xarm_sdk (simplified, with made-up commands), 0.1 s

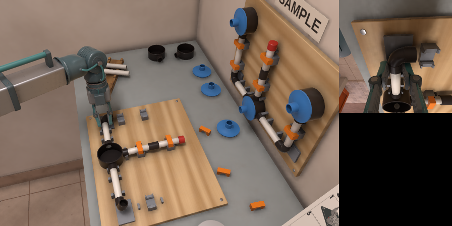R 671 276 897, -1 -21 -98, 100 0 -1, 25. Base. Camera 682 -455 1662, 20 66 -72, 96 -28 1
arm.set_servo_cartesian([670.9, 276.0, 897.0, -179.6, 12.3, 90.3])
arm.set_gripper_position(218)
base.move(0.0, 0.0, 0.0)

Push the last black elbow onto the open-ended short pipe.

arm.set_servo_cartesian([670.9, 270.5, 897.0, -179.6, 12.4, 90.3])
arm.set_gripper_position(115)
